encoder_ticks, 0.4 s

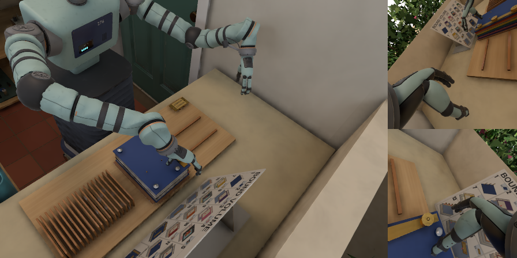R joints 108 53 -104 71 109 -42 32, 696 -173 110, 1 -1 -100, 93 38 0, 81, tips 13 -10 103, 20 86 105, 5 89 106. L joints 70 32 0 70 89 -117 13, 667 228 168, 0 0 -100, -73 68 0, 60, tips 13 -3 104, 18 -76 105, 4 -76 105. Torso joints 179. Base. Camera 913 -549 858, -30 55 -78, 81 58 10
3274,2649,865,2861,3288,1572,2413,81,13,-10,103,20,86,105,5,89,106,2843,2410,2053,2843,3063,720,2200,60,13,-3,104,18,-76,105,4,-76,105,179,0,0,2048

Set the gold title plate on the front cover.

3319,2651,828,2921,3240,1571,2527,65,13,1,104,20,75,105,5,77,105,2842,2410,2053,2844,3062,720,2200,60,13,-4,104,18,-76,105,4,-76,105,180,0,0,2048
